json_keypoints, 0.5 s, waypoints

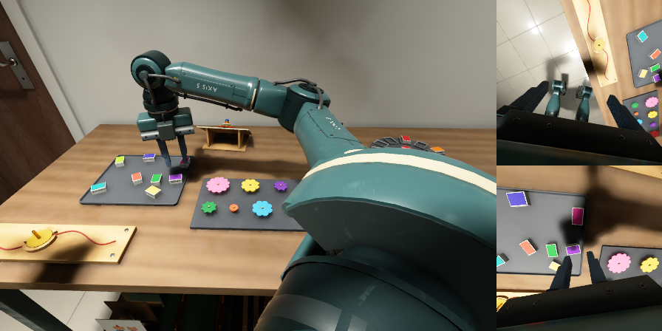R 490 -331 73, -3 -1 -100, -62 -78 2, 29. L 462 4 225, 0 0 -100, 0 -100 0, 110. Base. Head -54 37. Camera 80 -70 393, 47 -65 -60, -81 -59 0
{"right": {"points": [493.3, -329.9, 193.3, 505.1, -311.7, 72.7, 474.6, -350.3, 73.9]}, "left": {"points": [461.8, 4.3, 345.0, 462.0, -60.7, 225.0, 461.9, 69.3, 225.0]}, "base": [0.0, 0.0, 0.000], "head": [-0.941, 0.644]}

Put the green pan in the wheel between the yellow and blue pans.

{"right": {"points": [534.9, -291.6, 157.1, 552.4, -272.9, 37.3, 515.8, -306.8, 37.0]}, "left": {"points": [462.0, 4.2, 344.8, 462.1, -60.8, 224.8, 462.0, 69.2, 224.8]}, "base": [0.1, 0.2, 0.000]}
